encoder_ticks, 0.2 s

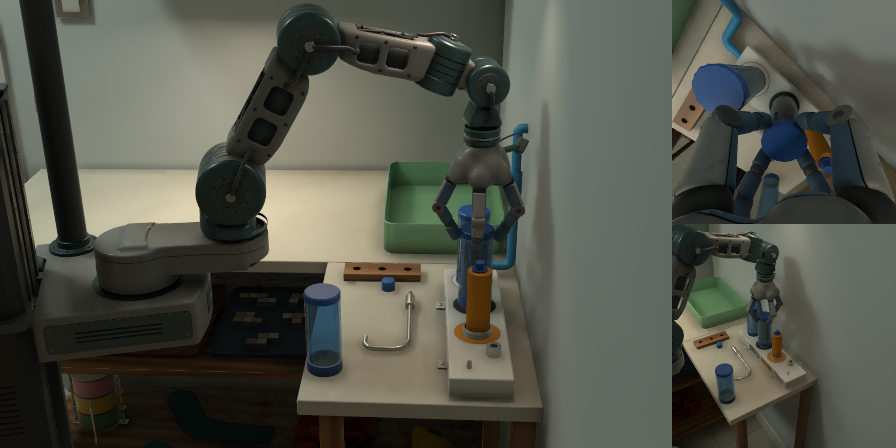R joints 7 -1 23 91 0 67 103, 631 -64 177, -1 0 -100, -33 -94 0, 52, tips 0 -35 157, 35 0 157, 0 36 157, -35 0 156. Torso joints 578. Base. Camera 150 -1413 812, 16 90 -40, 98 -18 -3
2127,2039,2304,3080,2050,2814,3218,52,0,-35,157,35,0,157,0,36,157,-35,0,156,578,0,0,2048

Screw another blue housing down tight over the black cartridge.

2128,2038,2303,3078,2051,2818,3214,37,0,-30,156,27,0,154,0,27,154,-27,0,154,578,0,0,2048
